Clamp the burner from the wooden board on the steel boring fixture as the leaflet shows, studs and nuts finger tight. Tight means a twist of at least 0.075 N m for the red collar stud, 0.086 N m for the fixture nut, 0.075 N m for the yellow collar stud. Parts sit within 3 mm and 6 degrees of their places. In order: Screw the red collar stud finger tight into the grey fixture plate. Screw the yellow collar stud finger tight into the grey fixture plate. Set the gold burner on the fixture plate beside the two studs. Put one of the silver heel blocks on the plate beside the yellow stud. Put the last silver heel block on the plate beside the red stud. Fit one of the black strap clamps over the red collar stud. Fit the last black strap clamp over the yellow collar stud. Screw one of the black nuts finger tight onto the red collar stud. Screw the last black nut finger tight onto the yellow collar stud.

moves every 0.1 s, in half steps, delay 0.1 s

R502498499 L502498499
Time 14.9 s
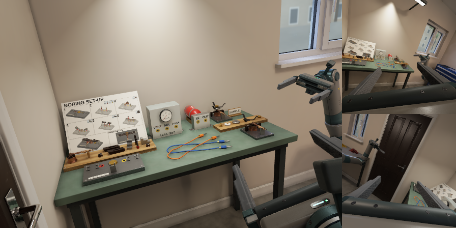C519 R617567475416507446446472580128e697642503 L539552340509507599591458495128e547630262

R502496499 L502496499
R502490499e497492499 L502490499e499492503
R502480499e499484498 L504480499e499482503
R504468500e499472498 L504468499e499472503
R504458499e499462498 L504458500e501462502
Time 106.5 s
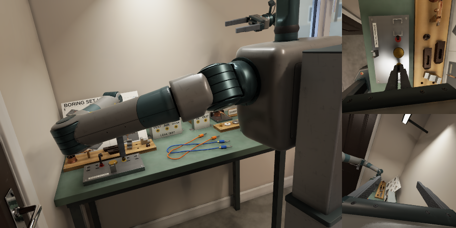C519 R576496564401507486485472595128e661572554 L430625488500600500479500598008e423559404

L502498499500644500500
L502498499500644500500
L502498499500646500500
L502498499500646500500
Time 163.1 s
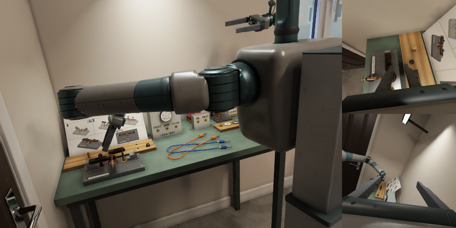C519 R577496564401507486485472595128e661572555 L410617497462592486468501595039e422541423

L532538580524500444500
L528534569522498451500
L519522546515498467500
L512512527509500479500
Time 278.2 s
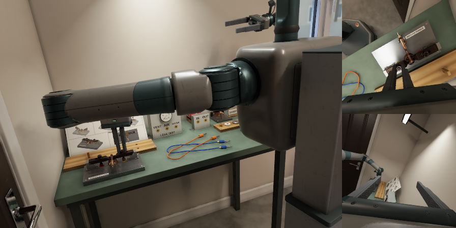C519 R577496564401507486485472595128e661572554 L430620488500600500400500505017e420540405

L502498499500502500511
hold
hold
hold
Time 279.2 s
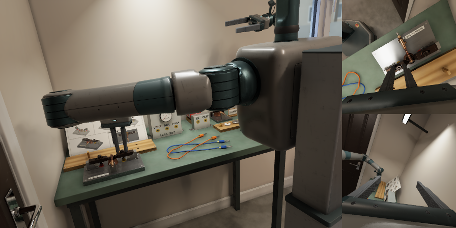C519 R576496564401507486485472595128e661572554 L430619488500600500400500506028e420539404

L503422480514482503500
L504410464526468505540e503472416
L504410447536454512540
L503420435545442517540
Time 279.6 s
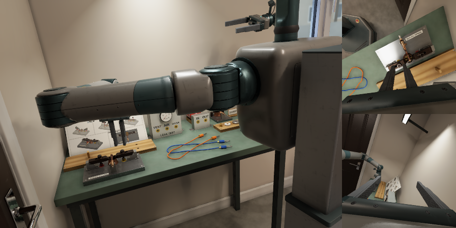C519 R576496564401507486485472595128e661572554 L430606485497600509400498494047e420535391

L502444425547436523537
L500464425547434528500
L499480430540440528500
L499488441533448526500
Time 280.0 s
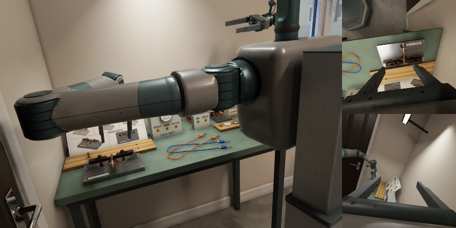C519 R577496563401507486485472595128e661572554 L430597473476592531410491458099e425535368

L499492458524464519500
L500494472515478512500
L501496485507490506500
hold
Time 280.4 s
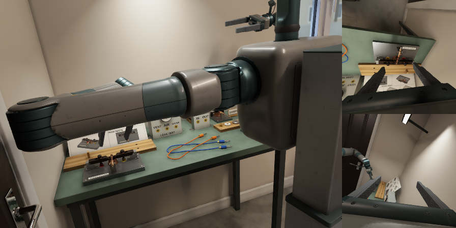C519 R577496564401507486485472595128e661572554 L429596466460584537422489439099e428535362

hold
hold
hold
L502498499
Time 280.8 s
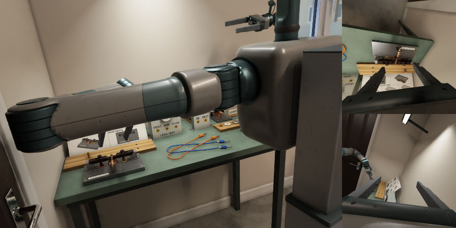C519 R576496564401507486485472595128e661572554 L429596466459584536422489438099e428536362

hold
hold
hold
hold
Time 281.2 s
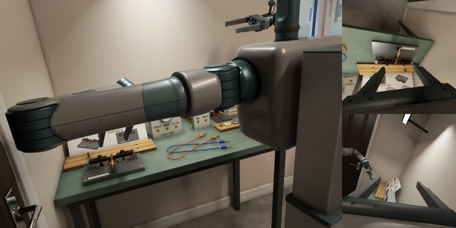C519 R576496564401507486485472595128e661572554 L429596466459584536422489438099e428536362

hold
hold
hold
hold
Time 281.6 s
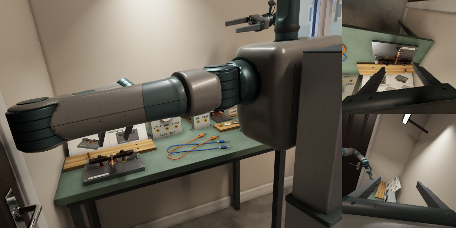C519 R576496564401507486485472595128e661572554 L429596466459584536422489438099e428536362

done
